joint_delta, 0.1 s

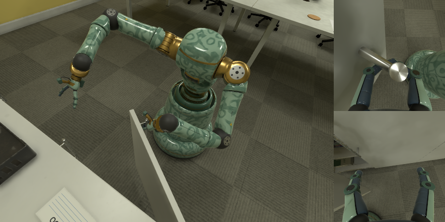R joints -24 111 29 99 -106 37 -47, 548 -371 672, 66 -6 -74, -9 -100 0, 83, tips 0 -49 96, 0 49 97. L joints 67 20 -48 106 74 -84 62, 432 -61 620, -4 -65 -76, -100 6 0, 0, tips 0 6 94, 0 2 92. Torso joints 50. Camera 741 174 1234, -56 -26 -79, -53 84 11

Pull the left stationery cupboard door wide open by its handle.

Rt500500500i500500500 L440581539601581490442501t500469468i500530454
